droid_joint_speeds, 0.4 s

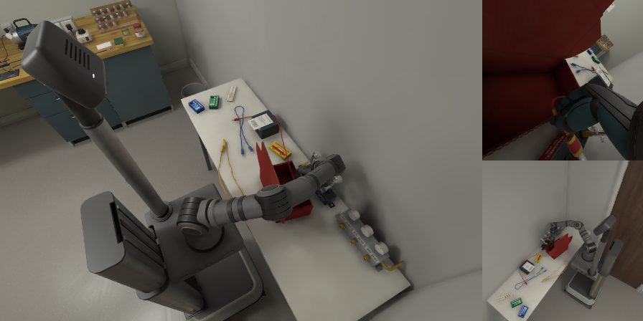R joints 35 63 50 71 -15 72 -100, 520 24 102, -1 -10 -99, -28 96 -10, 7, tips 15 29 105, 20 49 106, 5 48 105. Torso joints 576. Base. Camera 84 -366 1042, 22 54 -82, 89 -45 -6

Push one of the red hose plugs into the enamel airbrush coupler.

[-0.10, 0.09, -0.03, -0.24, -0.01, 0.11, -0.02, 1.00, 0.000, 0.000, 0.000, 0.000, 0.000, 0.000, 0.000, 0.000, 0.000, 0.000, 0.000, 0.000, 0.000]
